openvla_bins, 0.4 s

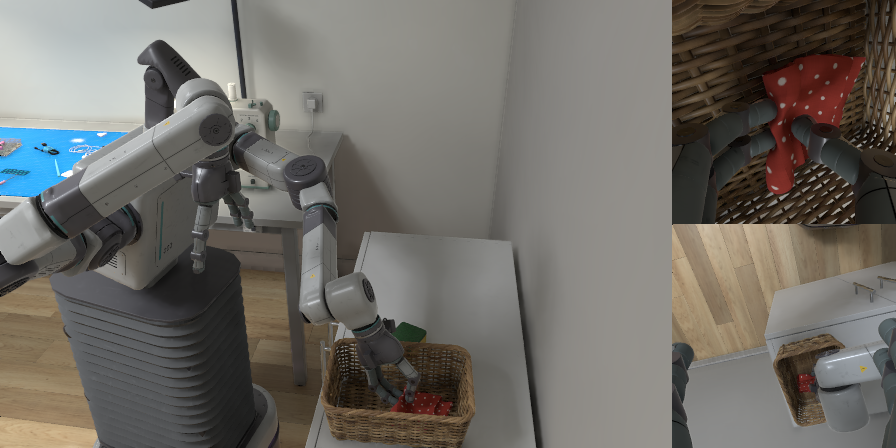R -192 28 1029, 3 86 51, 37 -48 80, 126, tips 0 -75 146, 12 74 147, -12 74 147. L 129 334 1179, 43 86 28, 80 -22 -57, 10, tips 0 14 145, 12 -13 146, -12 -12 146. Camera 926, -3 -86 -51

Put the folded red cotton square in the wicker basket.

128 128 128 128 128 128 255 128 128 128 128 128 128 128 128 128 130 124 125 128 128 128 66 128 130 128 128 127 128 128 126 128
